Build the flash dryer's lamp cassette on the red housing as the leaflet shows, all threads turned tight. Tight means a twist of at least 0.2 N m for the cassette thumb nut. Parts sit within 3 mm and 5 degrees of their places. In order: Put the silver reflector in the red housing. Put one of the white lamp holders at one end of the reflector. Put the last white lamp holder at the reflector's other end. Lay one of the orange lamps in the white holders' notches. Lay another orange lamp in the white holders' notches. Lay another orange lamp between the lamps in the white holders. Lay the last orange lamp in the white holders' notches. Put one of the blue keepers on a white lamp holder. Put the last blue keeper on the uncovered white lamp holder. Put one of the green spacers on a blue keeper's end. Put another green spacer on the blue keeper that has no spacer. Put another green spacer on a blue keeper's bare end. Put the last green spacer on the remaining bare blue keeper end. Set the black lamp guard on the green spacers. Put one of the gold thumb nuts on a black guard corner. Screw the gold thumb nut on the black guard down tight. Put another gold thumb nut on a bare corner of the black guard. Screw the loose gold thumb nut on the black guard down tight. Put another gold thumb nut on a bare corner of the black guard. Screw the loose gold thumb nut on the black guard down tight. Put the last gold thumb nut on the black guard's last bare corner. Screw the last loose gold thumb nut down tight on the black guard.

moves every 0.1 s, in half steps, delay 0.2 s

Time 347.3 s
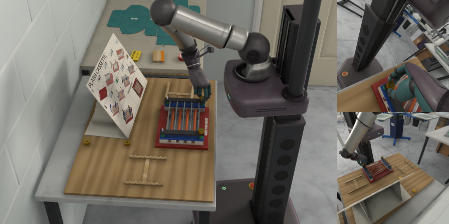C539 R539813652500600500542500409016t511531624i525560626m506562625r490542556l478541551e499696624

R498498499501546502500t512531487
R498498499501544502500t514531487e511500532
R498498499501536502500t515531487
R502498499500526500500
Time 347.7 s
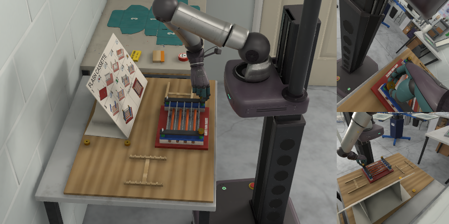C539 R539813652500600500518500402015t508532623i525560625m506563625r490543556l478542551e501695630

R502498499500520500500t516531487
R502498501500518500500
R502498501500518500500t517531487i495483493
R504498501501516502500
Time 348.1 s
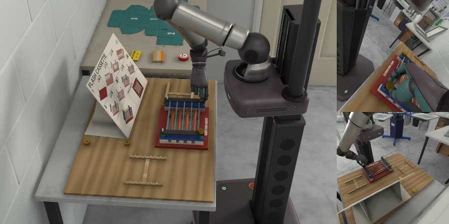C539 R539813651500600500501500400014t508532623i525560625m507562624r490543556l478542551e502695633

R504498501501516502500t518531486i495481492
R504498501500516500500
R502498501500516500500t520531486m499488494
R502498501502516499500
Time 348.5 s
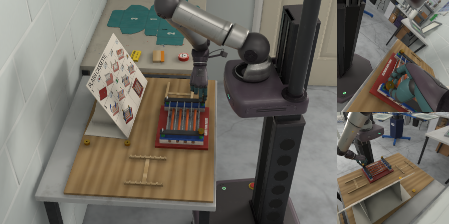C539 R539813651500600500492500400014t508532623i524561626m506561624r490543556l478542551e502695636

R502500499500496500500
Rt522531486i497480492m500489495
hold
Rt522532485i497479491
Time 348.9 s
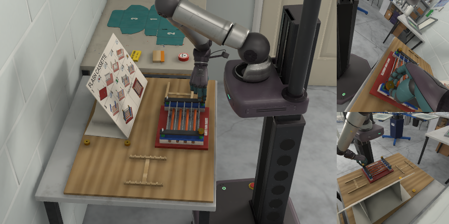C539 R538813651500600500486500401014t508533623i523562626m505560624r490543556l478542551e503695637

hold
R504500499500500500500
Ri494478490m500492496
hold
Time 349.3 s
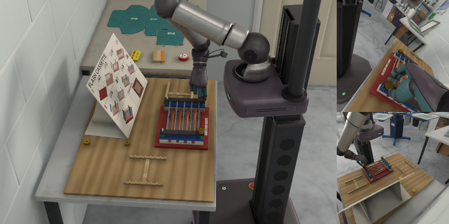C539 R538813652500600499490499401013t510533623i526561626m506558623r490543556l478542551e503695636

hold
Rt513521492i495484494m500495498
Rt503505499i499496499m500499500
Rt500498500i500501500m500502500
Rt501497500i500504500m500504500
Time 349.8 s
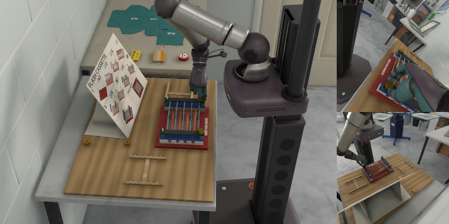C539 R538813652500600499490499400013t511532623i526562626m506558623r490543556l478542551e503695636

R504500499t502494500i500507500m500507500r500500501l500500501
Rt505489500i499512499m500514501r500500503l500499504
Rt506489500i498508499m500513501r500499503l500499503
Rt503495501i498504500m500506502r500498506l501498505
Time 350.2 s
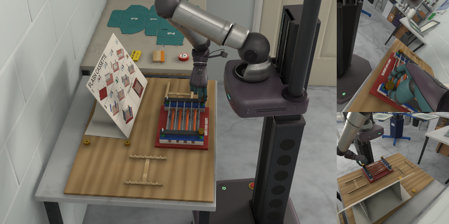C539 R538813651500600499490499401025t511527624i526568626m506564624r490542556l478542551e503695636

Rt501500501i499500500m500500501r500500504l500500503
Ri499499500r500500504l500500503
Rr500500502l500500502
Rr500500502
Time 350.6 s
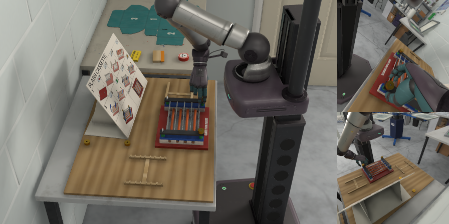C539 R538813651500600499490499401039t515520624i524574625m506573625r490541562l478540557e503695636

Rr500500502
Rl501500501
Rr500499501
Rr500499501
R502498499l500499501
R504484499
R504466499501502502500
R481458484501504502500
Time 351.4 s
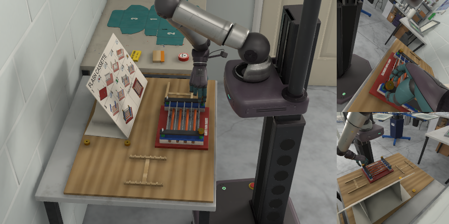C539 R538813651500600499490499401038t515520625i524573625m506573625r490540566l479539560e503695636

R447462465500506500500
R414478443500508500500
R393494430500510500500
R384506424500512500500
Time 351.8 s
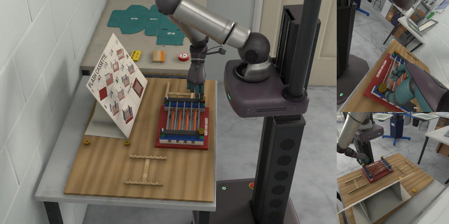C539 R533807648500600500487499401038t515520625i524573625m506573625r490540566l478539560e503689631

R382512425500512500500
R379516424501512502500
R379518424501512502500
R379518424501510502500
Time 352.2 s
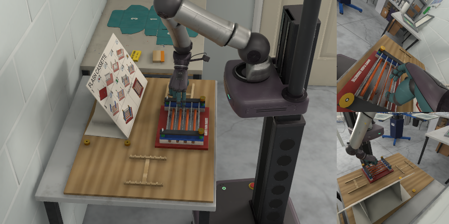C539 R514808636500600500481500402038t515520625i524573625m506573625r490540566l478539560e502685618

R381518423500510500500
R381518423501510502500
R381520423501510502500
R380520425501512502500
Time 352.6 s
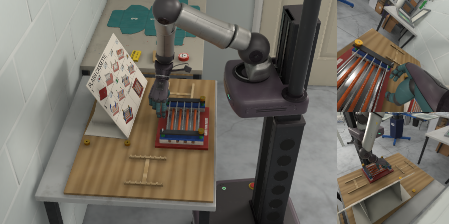C539 R493812623501600500475500403038t515520625i524573625m506573625r490540566l478539560e502685607

R380520425499512502500
R387522428499512502500e490536455
R396524433501510502500e489538460
R417526446500508500500
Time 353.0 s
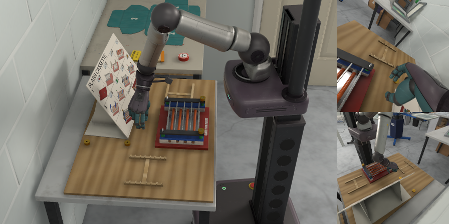C539 R473815611500600500469500405038t515520625i524573625m506573625r490540566l478539560e500688599

R437524461501506502500
R463518479
R483510490
hold
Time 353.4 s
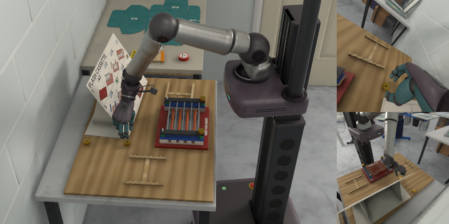C539 R459820602500600501465501406038t515520625i524573625m506573625r490540566l478539560e499695593

hold
hold
R504516501t500501500i500499500
R504532501498500501500
R504546499
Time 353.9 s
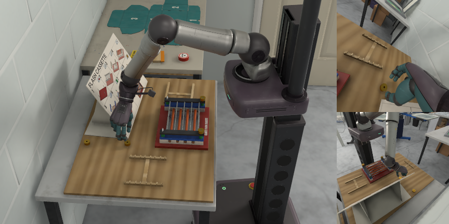C539 R457821601500600501464500407038t515520625i524573625m506573625r490540566l478539560e498696593

R504548501
R502544501
R502536501
R502522501500500500500
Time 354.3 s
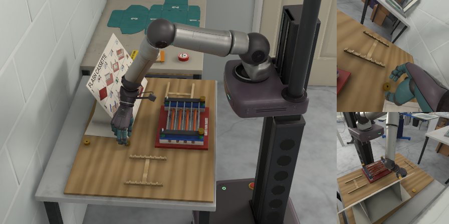C539 R458827601500600500464500407037t515521625i524572625m506573625r490540566l478539560e496701594

hold
hold
hold
Rt500505500i500496500m500495500
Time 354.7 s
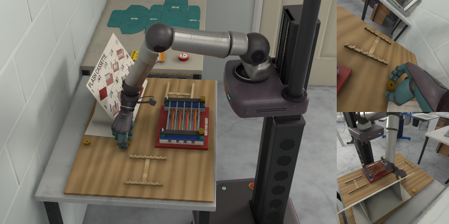C539 R458832601500600500464500407037t515521625i524572625m506573625r490540566l478539560e495705595

hold
Rt500505500i500496500m500495500
Rt500505500i500496500m500495500
Rt500505500i500496500m500495500
Rt500505500i500496500m500495500
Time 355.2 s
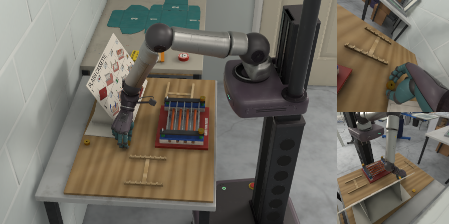C539 R458832601500600500464500407027t515526625i524568625m506568625r490540566l478539560e495705595

Rt500500499i500496500m500495500
Rt500503499i500499500m500499499
Rt500509497i499498499m500497498r500500498l500500498
Rt501515496i499497498m500496497r500500497l501500497
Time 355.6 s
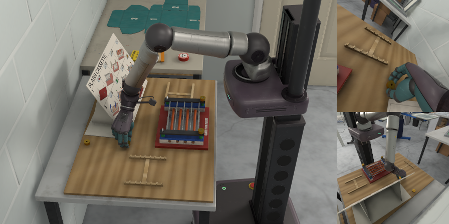C539 R458832601500600500464500407020t515529625i524565625m506563626r490540566l478539560e495705595

Ri499495499m500495498
Ri499494499m500494498r500500497l501501497
R502496499t501511497r500500497
R502482499r500500497l501500498
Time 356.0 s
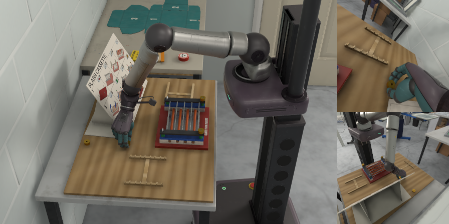C539 R458832601500600500464500407018t515531624i524565625m506563625r490540563l479539557e495705595

R504464501i499494498r500500497l500500498
R515442502
R534426501r500501497l500500498
R563422501
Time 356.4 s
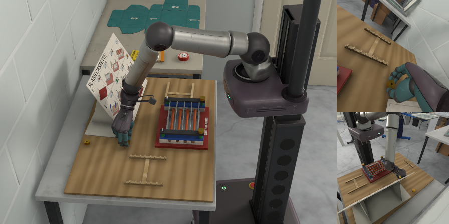C539 R458830601500600500465500406018t515531624i523565625m506563625r491540560l479539554e496703594

R592426502l500501498
R611434502r499501499
R621444504
R619454504
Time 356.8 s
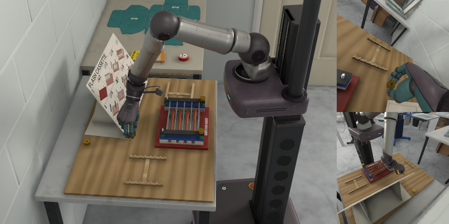C539 R466818601499600500464500407018t515531624i523565625m506563625r491541557l479540552e500691593

R613464502r500501499l500501499
R590478502e519470495
R565492503
R536500502
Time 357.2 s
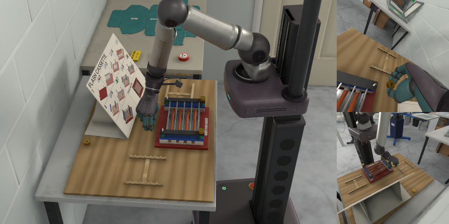C539 R486809601499600500464500407018t515531624i523565625m506563625r490542557l478541551e506679593

hold
hold
hold
hold
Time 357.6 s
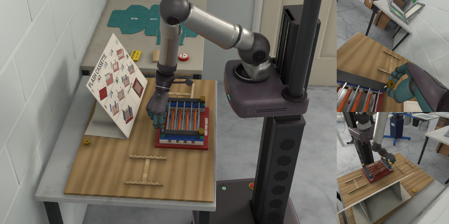C539 R494808602499600500464500407018t515531624i523565625m506563625r490542556l478542551e507678592

R504498501501500498500
R509498502499500496500
R509502502499500496500
R507506502
R504510501
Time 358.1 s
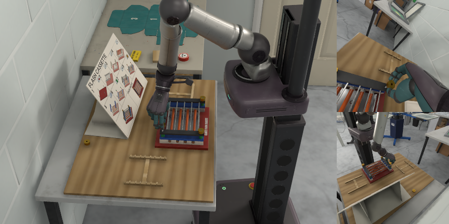C539 R495808602501600500465500407018t515531624i523565625m506563625r490542556l478542551e508678592

R502512501
R501514502
R501514502
R502498501
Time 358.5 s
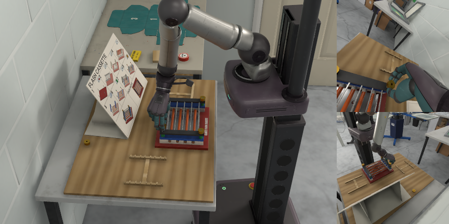C539 R495810602502600500464500407018t515531624i523565625m506563625r490542556l478542551e507679593

hold
hold
hold
hold
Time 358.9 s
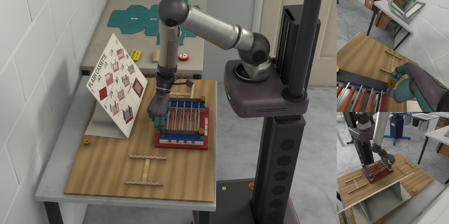C539 R495810602502600500464500407018t516531624i523565625m506562625r490542556l478542551e506680593

hold
R501498502
R501488502
R501478502
R502478501
hold
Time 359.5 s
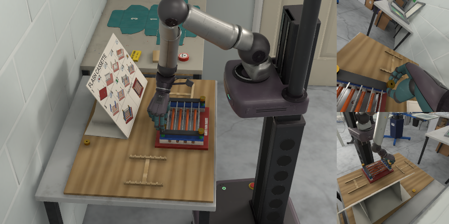C539 R495810602502600500464500407018t516531624i523565625m506562625r490542556l478542551e506679593

hold
hold
hold
R502500499499500498500
R501500502499500496500
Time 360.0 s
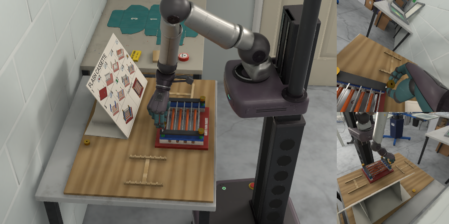C539 R495807602502600500464500407018t516531624i523565625m506562625r490542556l478542551e508677593

R499500502500500492500
R499500502500500492500
R499502502499500490500
R499502502499500490500
